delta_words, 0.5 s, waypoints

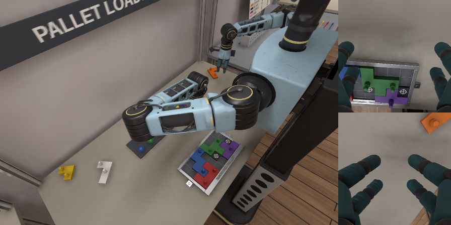R 272 648 883, 0 100 0, 40 0 92, 32, tips 19 -24 131, 19 24 131, -19 25 131, -19 -24 131. L 77 672 537, 0 100 -1, 62 0 78, 97, tips 19 56 132, 19 -57 132, -19 -57 132, -19 58 132. Base. Camera 1651, -6 76 65, 100 8 0

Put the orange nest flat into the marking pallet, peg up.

R left 41 down 55 away 118 ccw 47 close 18t500506499i500492498m500491498r500509498 L left 132 up 26 near 44 ccw 30 close 38t500479499i500520499m500521499r500480499 B501499500
